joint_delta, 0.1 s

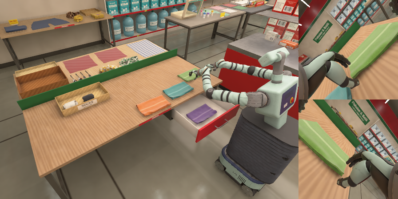R joints 84 33 -47 68 48 -75 72, 775 -107 814, 25 0 -97, 97 -1 25, 48, tips 13 9 105, 18 70 105, 3 70 105. L joints 82 33 -44 68 47 -75 69, 775 112 818, 26 0 -97, -97 1 -26, 48, tips 13 -9 104, 18 -70 106, 3 -70 105. Torso joints 111. Base. Camera -214 1388 1814, 62 -45 -64, -59 -81 0

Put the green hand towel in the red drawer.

R500497498495490509501499t500500500i500500500m500501500 L499499499491492515495500t500501500i500499500m500500500 B500500500
